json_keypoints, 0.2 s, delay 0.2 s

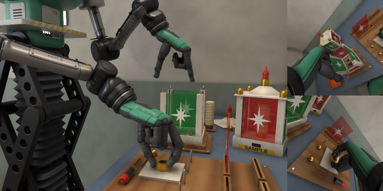R 413 -152 831, 20 -14 -97, 98 1 20, 20, tips 13 31 124, 24 66 125, 6 67 125, -10 43 56, -22 42 51. L 394 76 1000, -8 13 -99, -100 0 8, 64, tips 15 7 124, 15 -100 125, 6 -44 74, -10 -40 66, -22 -39 60. Base. Camera 523 -604 1028, -31 94 -13, 95 31 0
{"right": {"points": [388.4, -134.9, 947.3, 393.1, -152.2, 826.9, 432.6, -151.9, 835.2], "thumb": [13.2, 31.2, 123.8], "index": [23.9, 66.1, 125.3], "middle": [6.1, 67.0, 125.2], "ring": [-10.4, 43.1, 55.8], "little": [-22.0, 41.9, 51.1]}, "left": {"points": [404.3, 60.7, 1118.3, 352.6, 76.5, 1003.2, 435.9, 76.5, 996.2], "thumb": [15.2, 6.6, 124.4], "index": [15.0, -100.3, 125.4], "middle": [6.1, -43.5, 74.5], "ring": [-9.7, -40.0, 66.4], "little": [-21.6, -39.4, 60.0]}, "base": [0.0, 0.0, 0.000]}

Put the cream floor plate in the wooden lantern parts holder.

{"right": {"points": [388.6, -135.3, 947.3, 394.3, -152.6, 827.2, 431.1, -152.3, 834.8], "thumb": [13.7, 29.7, 123.7], "index": [23.9, 65.7, 124.1], "middle": [5.1, 66.6, 125.1], "ring": [-10.7, 43.4, 55.6], "little": [-21.3, 41.0, 51.9]}, "left": {"points": [404.5, 60.7, 1118.1, 353.0, 76.4, 1003.1, 435.9, 76.5, 996.1], "thumb": [15.3, 6.8, 124.3], "index": [15.1, -100.3, 124.9], "middle": [6.1, -44.2, 74.0], "ring": [-9.7, -40.1, 65.8], "little": [-21.5, -39.4, 60.1]}, "base": [-0.1, -0.1, 0.000]}
